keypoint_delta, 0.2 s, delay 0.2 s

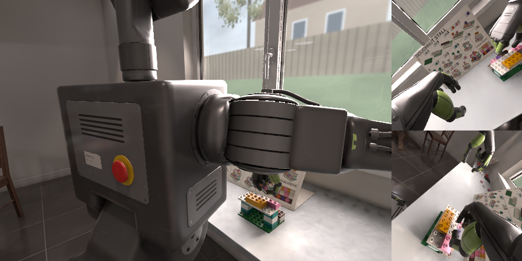R 222 367 621, 0 100 0, -62 0 78, 8, tips 18 31 107, 17 64 109, 6 44 74, -10 40 66, -21 39 60. L 28 287 757, 0 100 0, -81 0 -58, 40, tips 15 -19 125, 24 -74 126, 6 -74 125, -10 -40 66, -21 -39 59. Base. Camera 1234, -1 22 97, 100 3 0

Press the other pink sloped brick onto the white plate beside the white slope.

R500477501496500503502500495t500502499i500498499m500500500r500500500l500500500 L500500500504500503496500498t500500500i500500500m500500500l500500500 B500500500
